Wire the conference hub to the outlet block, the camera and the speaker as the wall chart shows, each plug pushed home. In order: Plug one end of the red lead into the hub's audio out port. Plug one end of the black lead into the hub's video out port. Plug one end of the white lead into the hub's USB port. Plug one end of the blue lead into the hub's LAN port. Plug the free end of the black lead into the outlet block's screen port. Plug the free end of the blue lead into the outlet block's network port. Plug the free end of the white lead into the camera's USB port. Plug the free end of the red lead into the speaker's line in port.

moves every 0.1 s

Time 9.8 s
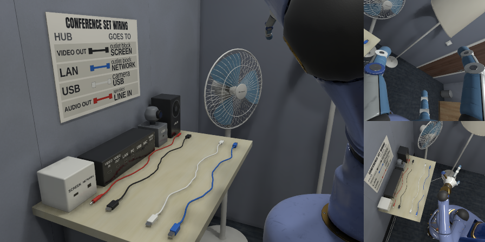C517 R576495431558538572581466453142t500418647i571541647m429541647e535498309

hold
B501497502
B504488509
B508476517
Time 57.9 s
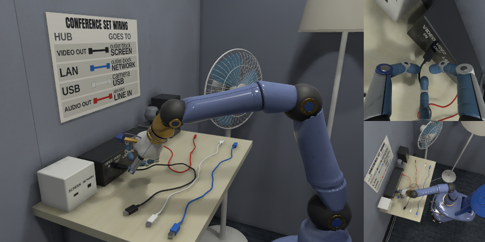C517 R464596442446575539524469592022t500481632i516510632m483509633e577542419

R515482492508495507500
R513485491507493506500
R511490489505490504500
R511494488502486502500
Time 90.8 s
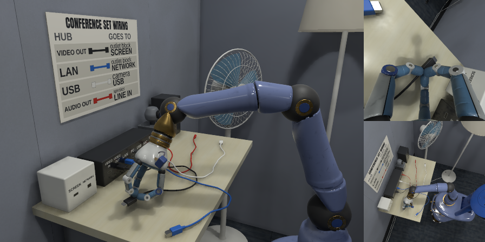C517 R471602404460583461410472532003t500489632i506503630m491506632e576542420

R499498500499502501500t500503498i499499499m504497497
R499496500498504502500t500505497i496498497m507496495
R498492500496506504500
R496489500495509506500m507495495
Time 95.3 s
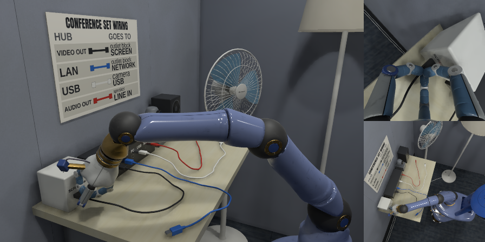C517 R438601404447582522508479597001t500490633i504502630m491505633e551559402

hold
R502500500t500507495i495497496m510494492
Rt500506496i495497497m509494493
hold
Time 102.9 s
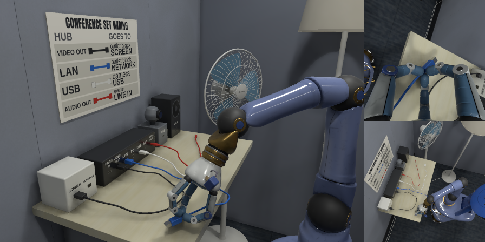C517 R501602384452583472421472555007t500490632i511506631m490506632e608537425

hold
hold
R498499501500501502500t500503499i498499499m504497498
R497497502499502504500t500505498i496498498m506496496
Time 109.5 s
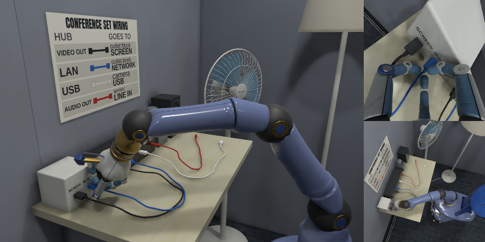C517 R444602415449582527511475596016t500484632i514508632m486507632e557553411

Ri502501501
Rt500501500i501500501
R502499499i499500500
R503499499
R503499499i499499500
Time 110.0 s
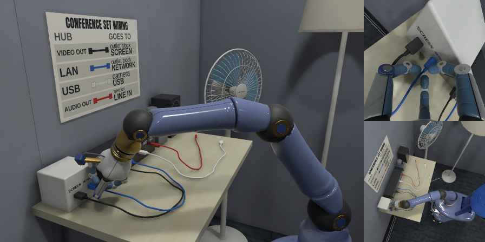C517 R444601415448581527511475596016t500484633i514509633m486508633e557553410

R501500500
hold
hold
R502498499
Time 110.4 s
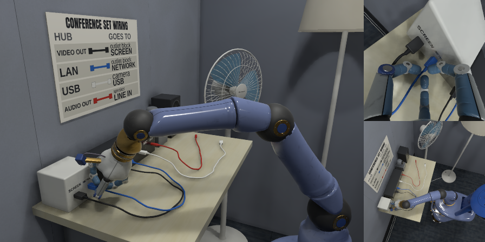C517 R445602415449582527511475596016t500484632i514508633m486508633e557552410

R504497498501500501500t500497500i502502500m498501500
R508493497503499504500m497501500
R511489496504498506500t500497500
R514484494506497507500
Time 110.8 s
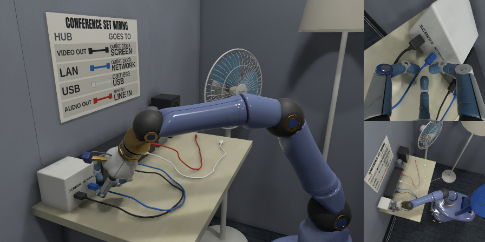C517 R448598414443577529511472595021t500481633i516509633m484509633e563549410

R516482494507498508500
R519482498507499508500
R521484506507502508500
R525489518506506507500
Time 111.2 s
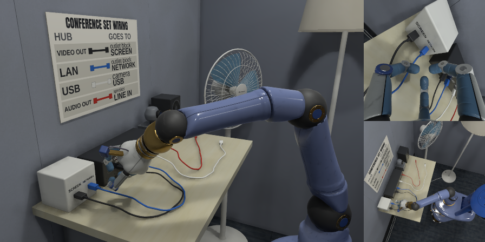C517 R456591415434566537515463592022t500481633i516510633m484509633e575543409

R530495528505510505500
R534499537504513504500
R536500541503515504500
R536500542503516503500
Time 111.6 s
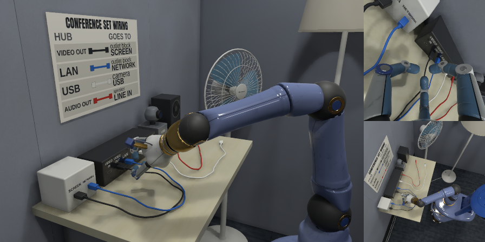C517 R471590430438559552534460585022t500481633i516510633m484509633e587539412

R536500543503517502500
R537499543501517501500
R537499544500516500500
R537500544500516499500
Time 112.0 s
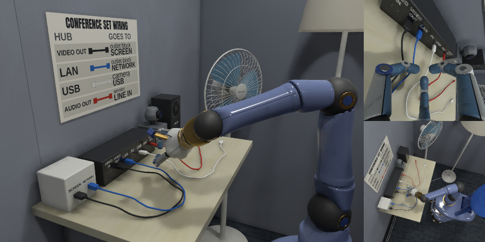C517 R487590449450557565553460575022t500481633i516510633m484509633e596537416

R536501544500516498500
R537500544499517498500
R537499545497517498500
R536499544495516497500
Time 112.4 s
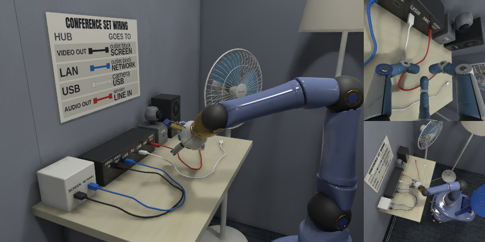C517 R503590468468560573568461562022t500481633i516510633m484509633e602537419

R536499545494516497500
R536500544493516497500
R537502544492516497500
R536504543491515498500
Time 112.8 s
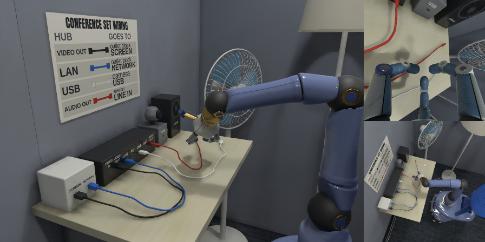C517 R519591486486569571579464550022t500481633i516510633m484509633e605537421

R535507543490515499500
R535512543489515499500
R534515542490515499500
R531517538492513499500
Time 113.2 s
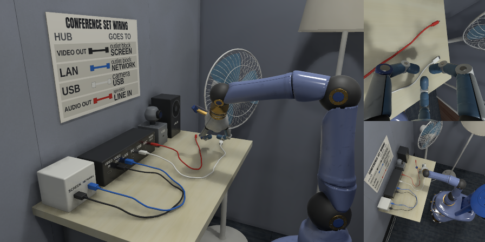C517 R534596504502579561588470537022t500481633i516510633m484509633e602537422

R527517533493511500500
R519512524496508500500
R512508515498505500500
R506504507499503500500
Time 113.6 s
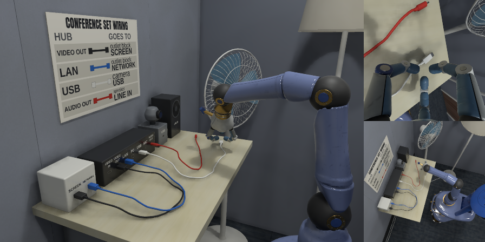C517 R542601513508583555592472529022t500481633i516510633m484509633e596538424

hold
hold
hold
R500504504
R500508508
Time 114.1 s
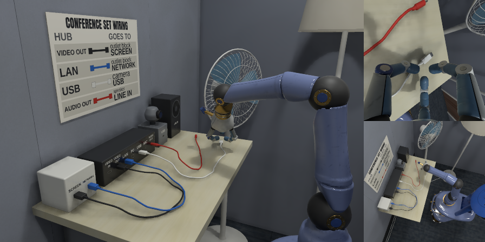C517 R542602514508583555592472528022t500481633i516510633m484509633e595538424

R499512511500501500500
R499514511
R500514508
R501512503501500500500
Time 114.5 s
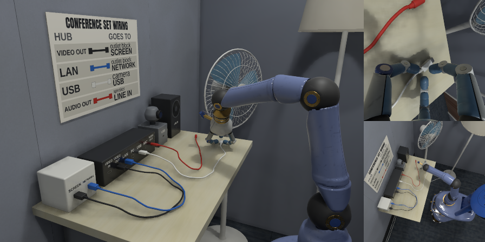C517 R542608518509583555592472528022t500481633i516510633m484509633e591539425

R500508500
R499505500
hold
hold
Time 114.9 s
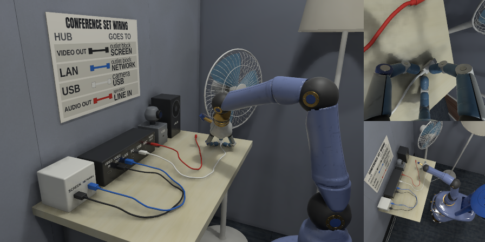C517 R542610518509583556592472527022t500481632i516510633m484510633e590539426

Rt500505501i495497500m504497500
R500502500
Rt500505500i495497499m504497500
R501503501t500505500i495497499m504497500
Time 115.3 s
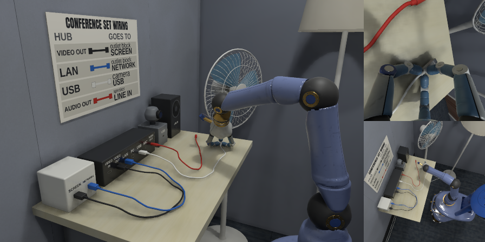C517 R542610518508583556592472527011t500487632i511507633m488507633e590539425

Rt500504500i495497500m504497500
Rt500504500i496497500m504497500
R500502500t500500499i499499500m500499500
Rt500502498i497498497m503498497
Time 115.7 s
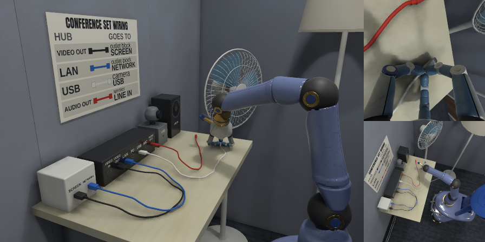C517 R542610518509583556592472527006t500489633i509506633m490506633e590539425

R500500501t500503498i495497496m505497496
R500496500t500503498m504497496
R500492500i497498498m504497497
R500488500t500502499i499499500m503498498
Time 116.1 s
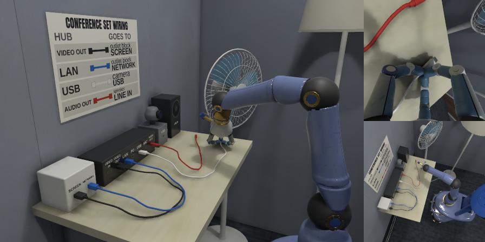C517 R542608518509583556592472527003t500490632i506503630m491506632e591539425

R500486500
R500484500
R500486500
hold
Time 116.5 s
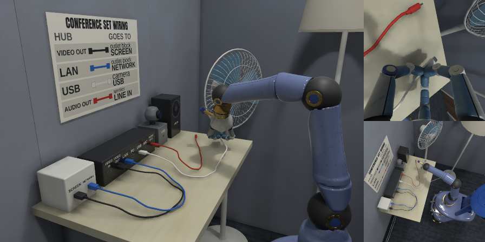C517 R542602518509583556592472527003t500490632i506503630m491506633e592538425

hold
hold
R498497500501498500500t500504497i497498498m505496496
R494494500502495500500t500505497i496498497m507495495
R489489499504491500500
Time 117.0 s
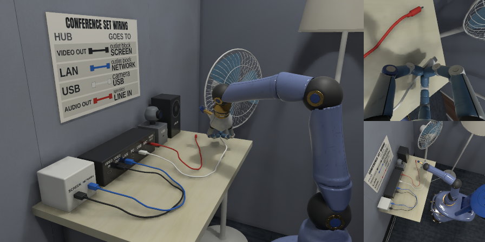C517 R541601518507582557591471530002t500490632i505503630m491506633e593538425

R485485499506487500500i496498498
R482483499507484501500t500505497
R480483499507482501500
R479486499506481501500
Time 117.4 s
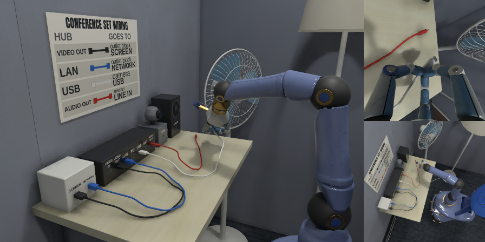C517 R533594518493576564583468547002t500490633i505503630m492506633e597537424

R479490499504481501500
R479494499502481501500t500506496i495497497m508494494
R479496499501480502500t500507495i494496496m509494493
R480498499500479502500t500508495i493496495m510493492
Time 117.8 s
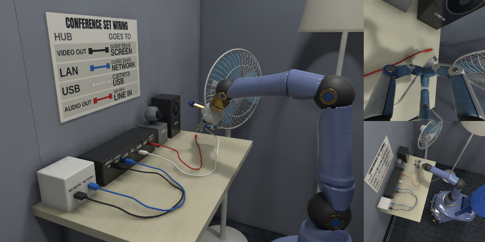C517 R523591517474573563567467567002t500490633i505503630m492506633e599537423

R481500499499480501500
R481501498498480500500
R482500498498480499500i493496495
R483499498497480499500
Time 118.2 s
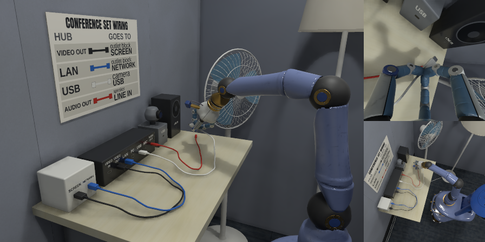C517 R514591516457575551545468584001t500490633i505503630m492506633e596538425

R482500498497480498500
R481502497497480498500
R480505496496481497500
R478512495496485496500e472509511
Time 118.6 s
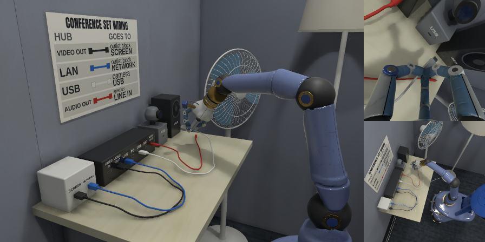C517 R506592515448578534518472594001t500491633i505503630m492506633e588539429

R475519495496489496500t500507495i494496496m509493493
R476520496497494496500t500506496i495497497m508494494
R480518500498498497500m507494494
R485512500
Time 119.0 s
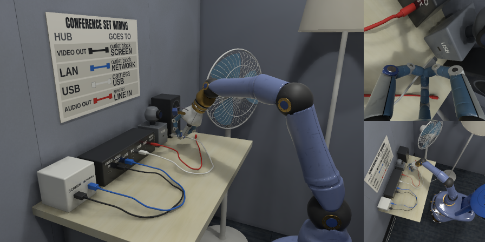C517 R496600513450583525507475597001t500490633i505503630m492506633e577544433

R492506501
R497501501
hold
hold
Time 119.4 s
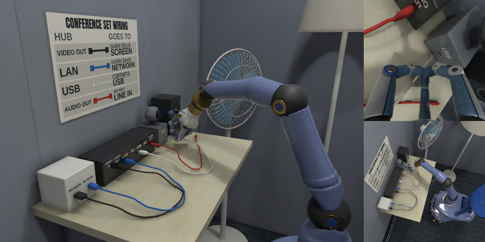C517 R494602514450583525507475597001t500490633i505503630m492506633e575545434

hold
R499500501497500502500
R496500503494499503500
R495500503493499503500
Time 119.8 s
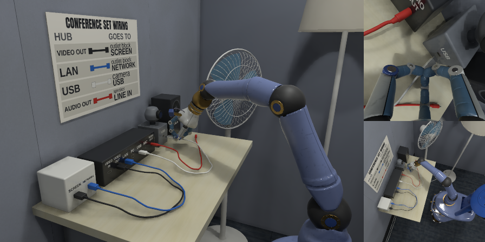C517 R493602514447583520507481598001t500490633i505503630m492506633e574545435

R495499503494499504500
R495499503496499503500
R495499503
R494500502
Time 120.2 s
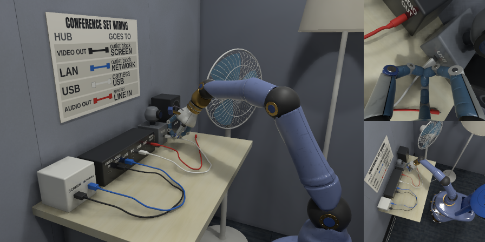C517 R491601515445582515507486599001t500490633i505503630m492506633e572547439

R493500502
R492500503m508494494
R492500503t500507495i494497496m509494492
R491501503t500508495i493496496m510493492
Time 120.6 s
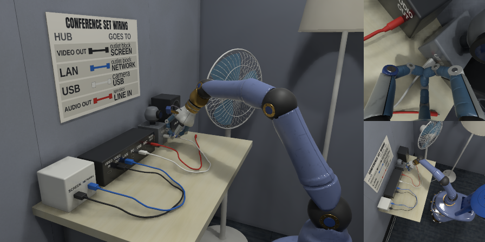C517 R489601516445582515507486599001t500490633i505502630m491506633e570548440

R492501503t500509494i493496495m511493491
hold
R496501502
R499501500
